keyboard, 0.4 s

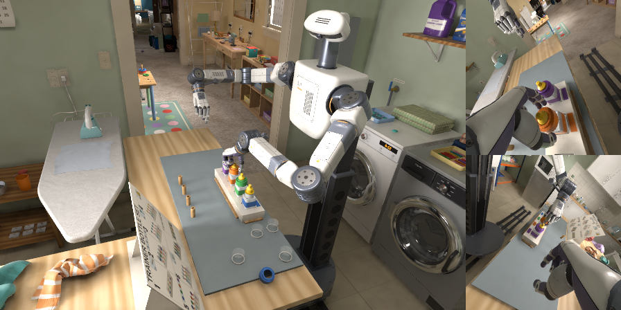R -122 640 1463, 0 100 -1, 35 -1 -94, 16, tips 15 25 124, 15 69 126, 6 43 74, -10 40 66, -22 39 59. L 36 738 1157, 1 100 0, 62 -1 -78, 58, tips 15 -10 125, 24 -83 125, 6 -83 126, -10 -41 66, -21 -39 60. Base. Camera 866, 2 50 86, 100 -4 0

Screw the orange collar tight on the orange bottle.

R> x1 L> a1 s1 q24 x11 thumb 0 -5 0 index 0 6 0 middle 0 7 0
